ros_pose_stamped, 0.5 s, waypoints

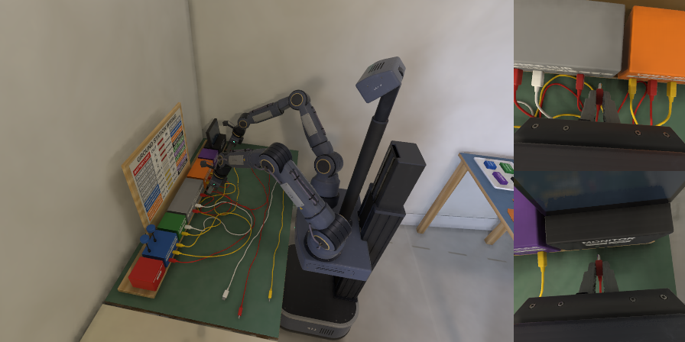R 609 -400 49, 43 0 -90, -1 -100 -1, 11. L 611 -48 50, 42 -1 -91, 0 -100 0, 11. Base. Camera 252 860 988, 11 -76 -65, -98 -18 4
right_pose: {position: {x: 0.6094, y: -0.3999, z: 0.0494}, orientation: {x: -0.976, y: 0.005, z: -0.218, w: 0.002}}
right_gripper: {position: 0.0108}
left_pose: {position: {x: 0.6111, y: -0.0484, z: 0.0498}, orientation: {x: 0.976, y: -0.002, z: 0.217, w: 0.002}}
left_gripper: {position: 0.0108}
base: {forward: 0.0000, left: 0.0000, turn_left: 0.000}

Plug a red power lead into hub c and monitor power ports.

right_pose: {position: {x: 0.6248, y: -0.3995, z: 0.0490}, orientation: {x: -0.976, y: 0.005, z: -0.218, w: 0.002}}
right_gripper: {position: 0.0000}
left_pose: {position: {x: 0.6261, y: -0.0487, z: 0.0495}, orientation: {x: 0.976, y: -0.002, z: 0.217, w: 0.002}}
left_gripper: {position: 0.0000}
base: {forward: 0.0001, left: 0.0000, turn_left: 0.000}
